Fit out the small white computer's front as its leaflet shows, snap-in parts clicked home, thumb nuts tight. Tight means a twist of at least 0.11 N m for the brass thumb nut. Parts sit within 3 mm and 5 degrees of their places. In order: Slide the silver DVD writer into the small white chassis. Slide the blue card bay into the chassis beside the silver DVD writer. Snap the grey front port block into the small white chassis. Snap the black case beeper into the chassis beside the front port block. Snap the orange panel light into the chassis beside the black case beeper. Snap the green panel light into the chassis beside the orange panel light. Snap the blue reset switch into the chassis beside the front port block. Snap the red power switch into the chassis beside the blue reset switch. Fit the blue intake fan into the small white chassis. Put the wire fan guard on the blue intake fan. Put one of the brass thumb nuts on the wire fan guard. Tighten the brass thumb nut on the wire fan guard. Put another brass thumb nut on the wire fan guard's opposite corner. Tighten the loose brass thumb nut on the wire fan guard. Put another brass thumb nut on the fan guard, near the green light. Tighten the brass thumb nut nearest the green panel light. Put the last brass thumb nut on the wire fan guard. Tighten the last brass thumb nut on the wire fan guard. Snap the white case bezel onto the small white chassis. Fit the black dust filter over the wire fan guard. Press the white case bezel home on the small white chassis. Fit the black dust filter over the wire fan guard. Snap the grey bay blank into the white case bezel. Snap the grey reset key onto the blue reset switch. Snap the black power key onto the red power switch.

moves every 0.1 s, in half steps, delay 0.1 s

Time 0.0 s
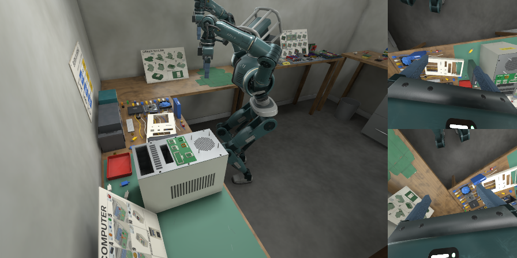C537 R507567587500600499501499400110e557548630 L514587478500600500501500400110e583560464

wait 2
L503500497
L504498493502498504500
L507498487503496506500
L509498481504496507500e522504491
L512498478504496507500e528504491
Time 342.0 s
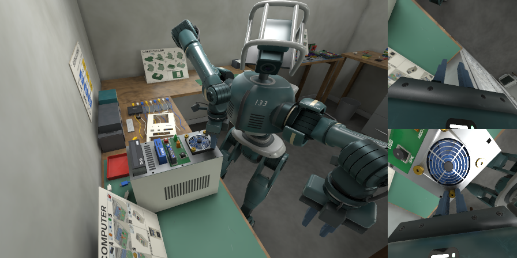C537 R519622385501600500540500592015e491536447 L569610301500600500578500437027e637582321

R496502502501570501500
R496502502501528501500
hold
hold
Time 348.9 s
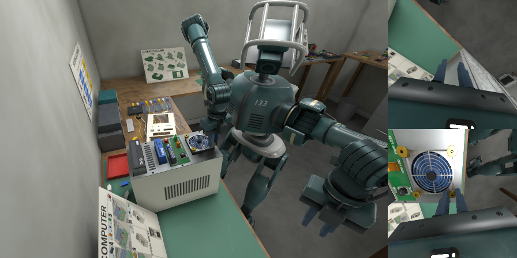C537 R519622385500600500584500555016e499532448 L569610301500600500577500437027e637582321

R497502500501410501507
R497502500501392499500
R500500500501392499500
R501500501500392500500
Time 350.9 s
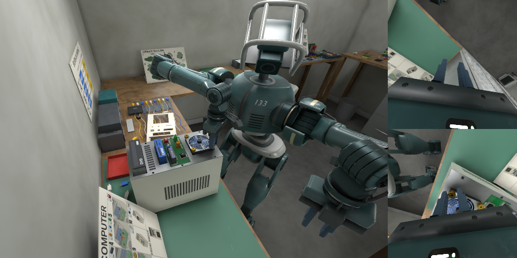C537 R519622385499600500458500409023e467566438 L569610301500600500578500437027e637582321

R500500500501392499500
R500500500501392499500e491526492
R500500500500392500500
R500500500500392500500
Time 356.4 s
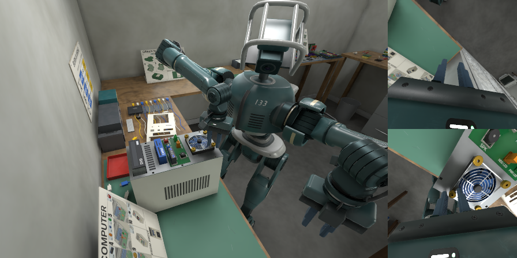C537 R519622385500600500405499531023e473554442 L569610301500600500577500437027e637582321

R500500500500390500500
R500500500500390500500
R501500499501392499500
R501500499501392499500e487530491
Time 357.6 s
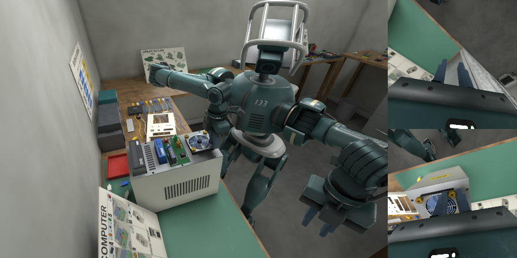C537 R519622385500600499543500410023e464574436 L569610301500600500578500437027e637582321

R501500499500392500500
R501500501500406500488
R500502500500480500500
R500502500501562501500
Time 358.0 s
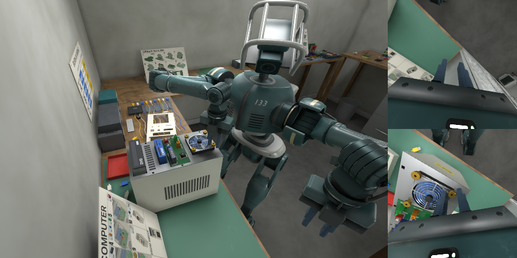C537 R519622385500600500593500463018e464579434 L569610301500600500578500437027e637582321

R501502499501608501500e506468508
R501502499500616500500
R501502499500618500494
R501502499500618500500
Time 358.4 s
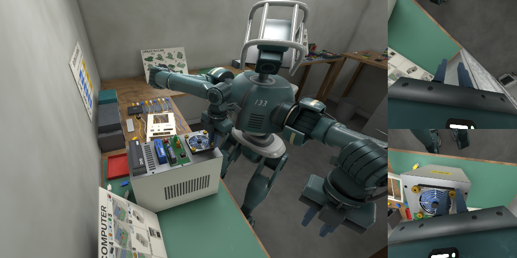C537 R518622385499600500557500418015e465575435 L569610301500600500577500437027e637582321

R501502499500618500500
R501502499499618501500e510464512
R501502499499618501500
R501502499499618501500
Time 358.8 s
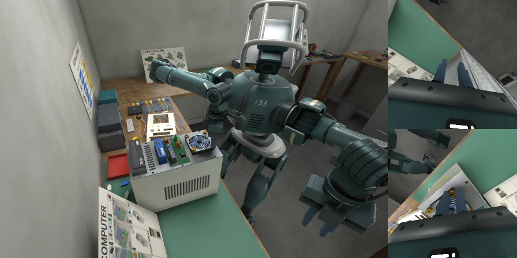C537 R518622385500600501477501403015e466569437 L569610301500600500577500437027e637582321

R501502499497618500500
R501502499499616501500e516462512
R501502499500616500500
R501502499500616500500
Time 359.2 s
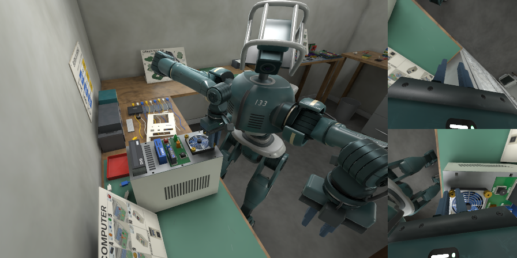C537 R519622385499600500412500452015e469562440 L569610301500600500578500437027e637582321

R500502500499616501500
R499502499499616501500e524460512
R499502499499618501500
R499502499499618501500
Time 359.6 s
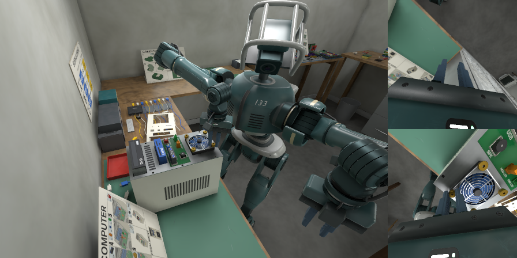C537 R519622385500600500405500533015e473554442 L569610301500600500577500437027e637582321

R499502499500616503500
R499502499501616501500e537458510
R497502500501616501500
R497502500500616503500
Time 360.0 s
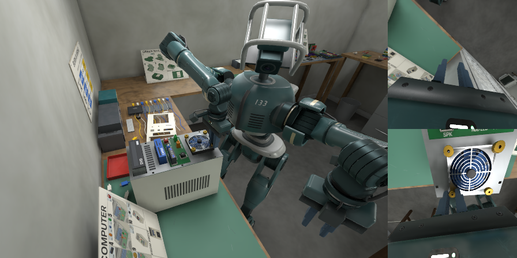C537 R519622385500600500461500592015e479546444 L569610301500600500578500437027e637582321

R497502500500618503500
R497502500500618503500
R497502500500616503500
R496502502500608503500
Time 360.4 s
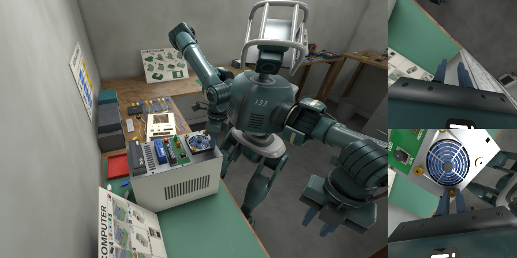C537 R519622385501600500542500591015e488538446 L569610301500600500578500437027e637582321

R496502502500570503500
R496502502501528501500
hold
hold
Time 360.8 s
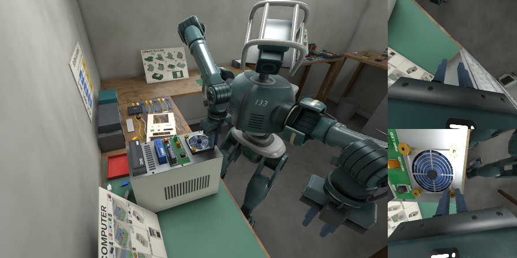C537 R519622385500600500582500558015e495534447 L569610301500600500578500437027e637582321

R500500500500500500500
hold
hold
hold
R497502500500452500510
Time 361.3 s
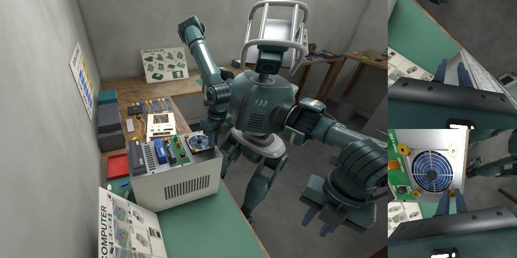C537 R519622385500600500582500557015e496534447 L569610301500600500577500437027e637582321

R497502500500408500508
R499502501500388500500
R500500500500386500500
R501500501500386500500
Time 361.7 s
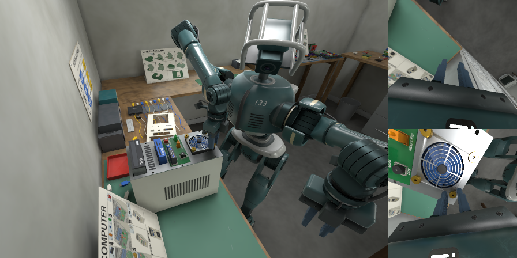C537 R519622385500600500544500590023e488538446 L569610301500600500577500437027e637582321

R500500500501388499500
R500500500501388499500
R501500499500388500500
R501500499500388500500
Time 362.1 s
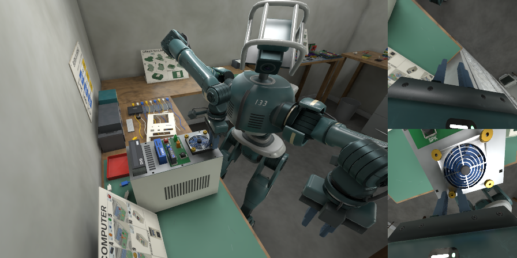C537 R519622385500600501465500594023e479547444 L569610301500600500577500437027e637582321

R500500500501386499500e474534490
R500500500501386499500
R500500500499388499500
R501500499499388499500
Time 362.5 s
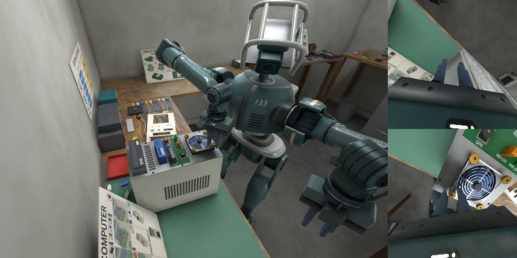C537 R519622385500600501408499539023e473554442 L569610301500600500578500437027e637582321

R500500500500386500500
R500500500500386500500e485532489
R500500500500388500500
R501500501501388499500
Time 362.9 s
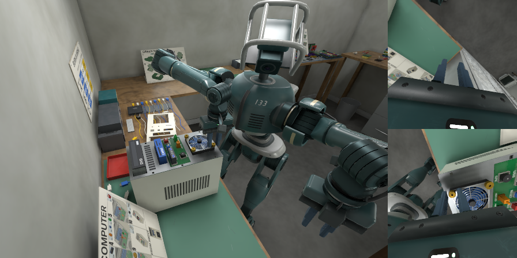C537 R518622385499600500408499460023e469562440 L569610301500600500578500437027e637582321

R500500500501386499500
R501500499500386500500e491528489
R501500499500402500485
R501500501500478500500
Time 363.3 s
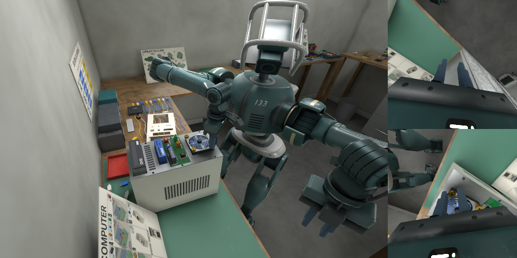C537 R519622385500600500466500406023e466569438 L569610301500600500578500437027e637582321

R500502500500560500500
R499502499500604500500
R500502500500612500500e513466509
R499502501501614501500
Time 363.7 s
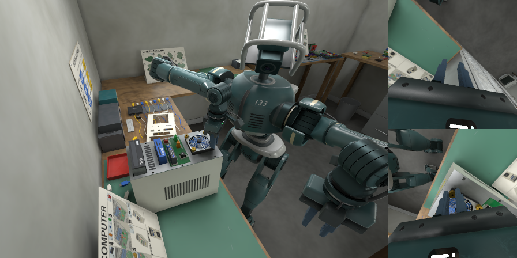C537 R519622385500600500448500415015e466567438 L569610301500600500577500437027e637582321

R499502501500614503500
R499502501500614503500
R499502501500612500500e520464511
R499502501500612500500
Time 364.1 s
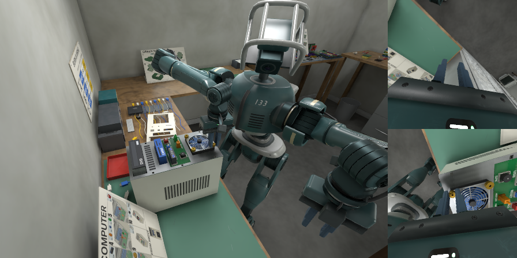C537 R519622385500600500402500480015e469560440 L569610301500600500578500437027e637582321

R499502501501612501500
R499502501501612501500
R499502501500614503500e530460512
R499502501500614503500
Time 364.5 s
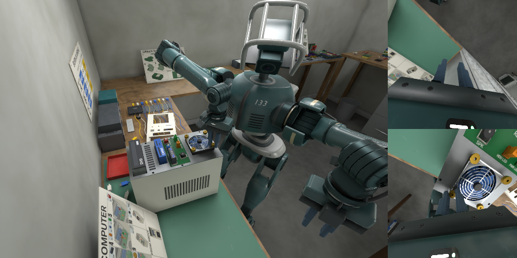C537 R519622385500600500417500556015e474553442 L569610301500600500578500437027e637582321

R499502501500614503500
R500502500500612500500
R500502500500606500500e538462509
R500502500500570500500
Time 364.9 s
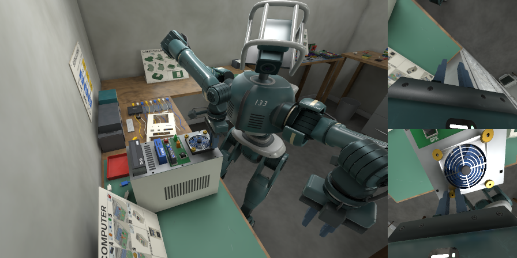C537 R519622385500600500483500599015e480545445 L569610301500600500578500437027e637582321

R500502500501530501500
hold
hold
R500502500500528500500
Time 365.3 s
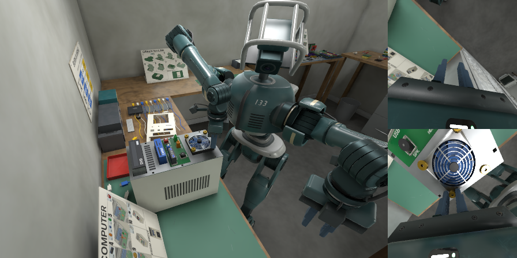C537 R519622385500600500514500599016e484541446 L569610301500600500577500437027e637582321

R500502500500558500500
R500502500500572500500
R500500500499568501500
R499500499499544501500
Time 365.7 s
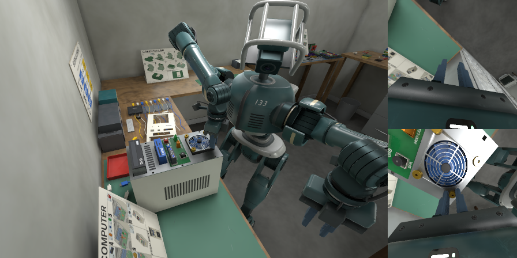C537 R519622385500600500545500589015e488539446 L569610301500600500577500437027e637582321

R499500499500518500500
hold
hold
R499500499500500500510
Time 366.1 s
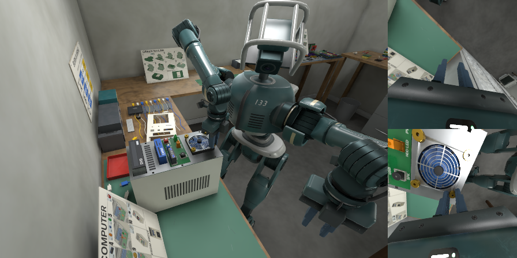C537 R519622385500600500561500579015e490537447 L569610301500600500578500437027e637582321

hold
hold
hold
hold
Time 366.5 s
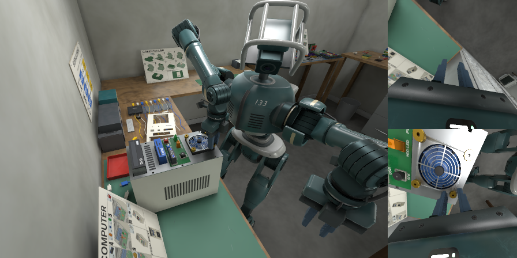C537 R519622385500600500561500579025e490537447 L569610301500600500577500437027e637582321

hold
R497474500
R492452500500496500500
R480452498500478500500
R467470497500458500500
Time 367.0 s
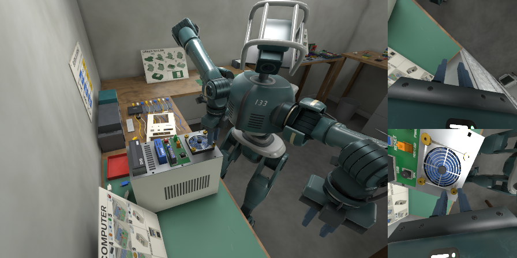C537 R517616385500600500559500580025e490536449 L569610301500600500577500437027e637582321

R450480495500442500500
R442480495501432499500
R438480494501428499500
R438480494499428499500
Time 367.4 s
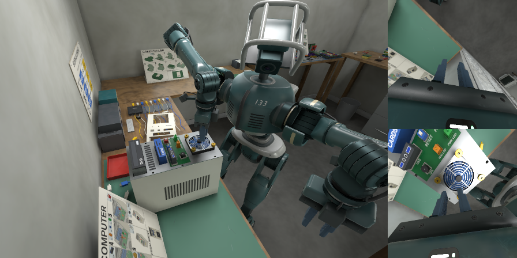C537 R507611384501600500521500598025e482541452 L569610301500600500577500437027e637582321

R438480494499428499500
R442482495500432500500
R456496494500450500500
R473508497500468500500
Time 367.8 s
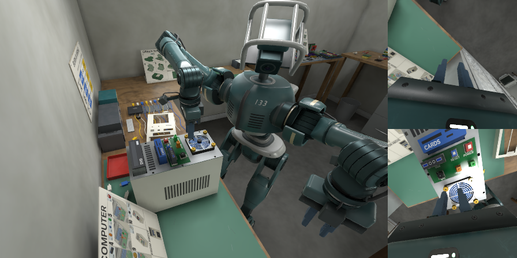C537 R494607383501600500472500596025e473548454 L569610301500600500577500437027e637582321

R487510499500484500500
hold
hold
hold
hold
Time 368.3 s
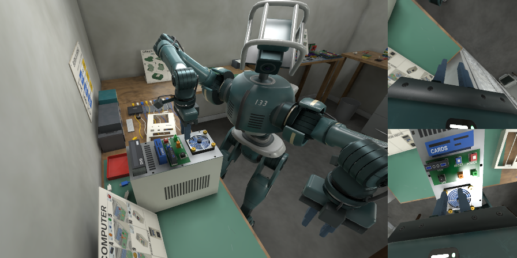C537 R492609383501600500463500593025e470551454 L569610301500600500578500437027e637582321

B500500499
B502500491
B505499476
B508498458
R497500500500500500500 B510497444
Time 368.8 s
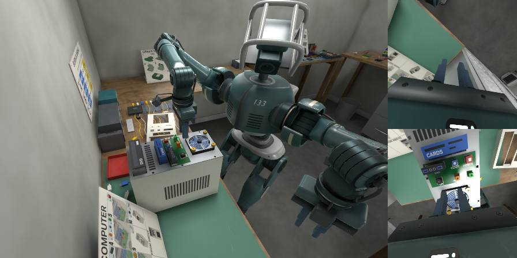C537 R489609386501600500467500594025e470551457 L562610300500600500575500434027e633582318

B512497435
R500500500 B513497430
B513497431
B511497436
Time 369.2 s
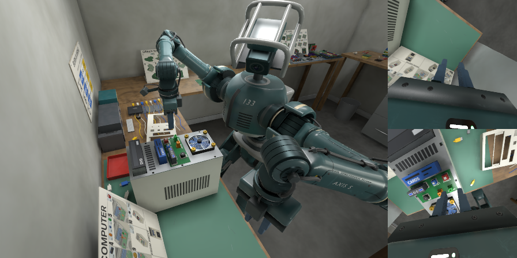C537 R475609401501600500485500599025e470551473 L531610303500600500561500421027e606582308

B509497448
B507498462
B504499480
hold
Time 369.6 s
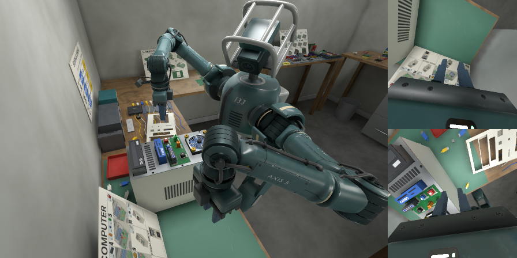C537 R467609413501600499499501600025e473551487 L509610309501600500549500413027e581582303

hold
hold
hold
R499500501500498500540
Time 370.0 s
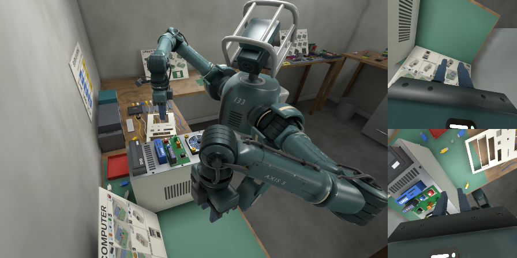C537 R468609414501600500499500600025e473551488 L509610309500600500549500413027e579582303

R497492509500490500540
R496490519500476500540
R491508536500456500540
R489532550500438500540
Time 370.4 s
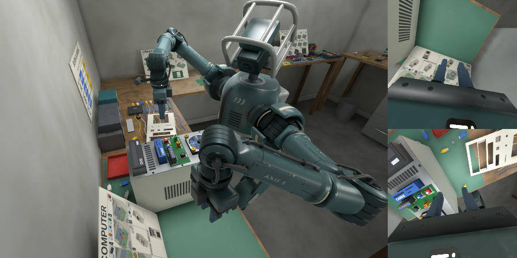C537 R467608416501600500487500599049e473551490 L509610309500600500549500413027e579582303

R486544556500430500540
R486546556500428500540
R486546556500430500532
R488546557500430500500e493538554
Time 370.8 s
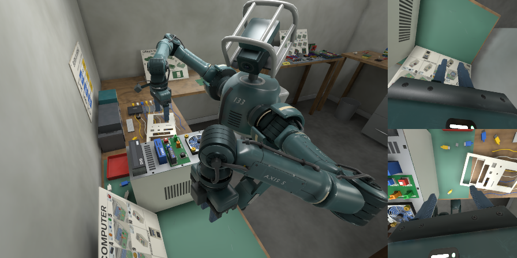C537 R464617428500600500442500581085e469559500 L509610309500600500549500413027e579582303

R488546557500428500500
R486544556500428500500
R485546557500428500500
R485546557500430500500
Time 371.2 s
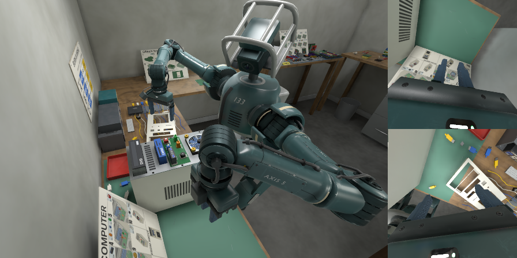C537 R461626439500600500409500542103e468568512 L509610309500600500549500413027e579582303

R488546557501430501500
R486544556501428501500e516534550
R486546556500428500500
R485544557500428500500
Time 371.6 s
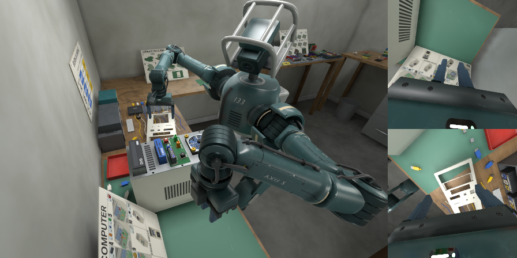C537 R458636451499600500400499492103e470577523 L509610309500600500549500413027e579582303

R486546558501428499500
R486546556500428500500
R486546556500428500500
R486544556501428501500
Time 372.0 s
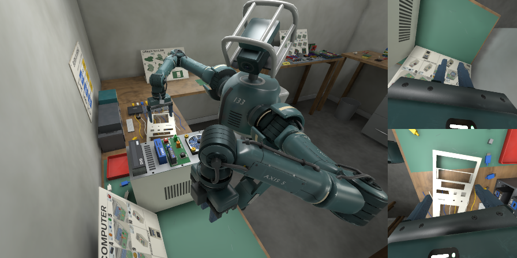C537 R456646463500600500417499444103e475585534 L509610309500600500549500413027e579582303

R485546557501428501500e534522540
R486546556500428500500
R485544554500430500500
R486546556500430500500
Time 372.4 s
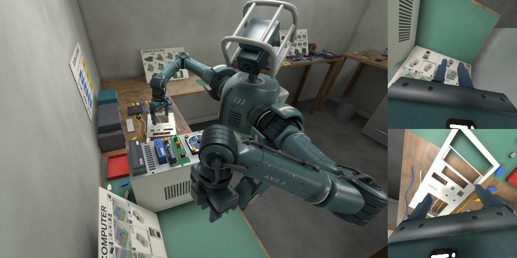C537 R453655475500600500455499411103e482591542 L509610309500600500549500413027e579582303

R486544556500430500500
R486542553500432500500
R489534541500444500500
R493526531501460501500
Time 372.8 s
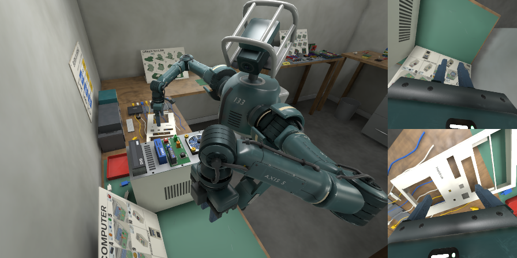C537 R450664486500600499502499400103e489596548 L509610309500600500549500413027e579582303

R498514517501478501500
hold
hold
hold
